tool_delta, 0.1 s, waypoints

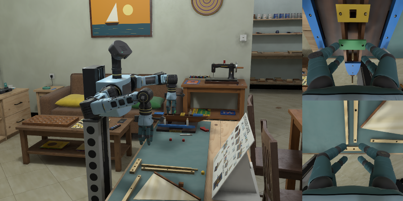R -34 529 1419, 0 100 0, -20 0 -98, 26, tips 19 -21 131, 19 21 131, -19 21 131, -19 -21 131. L 129 567 2106, -3 100 1, -21 0 -98, 58, tips 19 37 131, 19 -38 131, -19 -31 131, -19 31 131. Base. Camera 687, 0 23 97, 100 2 0

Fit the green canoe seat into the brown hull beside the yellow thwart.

R500500500500500500500t500500500i500500500m500500500r500500500 L500499506500501500485t500496500i500507500m500500500r500500500 B500500500
